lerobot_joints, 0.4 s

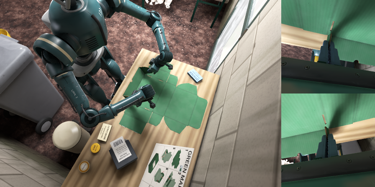R joints 57 31 -72 91 83 -103 58, 378 -131 873, -42 1 -91, 0 -100 -1, 3. L joints 56 28 -71 89 82 -104 60, 377 116 871, -44 -1 -90, 1 -100 0, 3. Torso joints 445. Base. Camera 586 -478 1783, -19 40 -90, 91 42 0
{"right_j1.pos": 56.6, "right_j2.pos": 30.8, "right_j3.pos": -72.4, "right_j4.pos": 90.9, "right_j5.pos": 83.3, "right_j6.pos": -102.7, "right_j7.pos": 57.9, "right_grip.pos": 3, "left_j1.pos": 55.7, "left_j2.pos": 27.9, "left_j3.pos": -71.5, "left_j4.pos": 89.1, "left_j5.pos": 82.4, "left_j6.pos": -103.9, "left_j7.pos": 59.5, "left_grip.pos": 3, "t1.pos": 445.3, "forward.pos": 0.0, "left.pos": 0.0, "turn_left.pos": 0.0}

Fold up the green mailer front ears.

{"right_j1.pos": 55.6, "right_j2.pos": 27.8, "right_j3.pos": -74.6, "right_j4.pos": 82.2, "right_j5.pos": 79.0, "right_j6.pos": -97.8, "right_j7.pos": 51.2, "right_grip.pos": 3, "left_j1.pos": 56.1, "left_j2.pos": 25.2, "left_j3.pos": -75.4, "left_j4.pos": 80.6, "left_j5.pos": 79.0, "left_j6.pos": -98.3, "left_j7.pos": 54.3, "left_grip.pos": 3, "t1.pos": 444.5, "forward.pos": -0.2, "left.pos": 0.0, "turn_left.pos": 0.0}
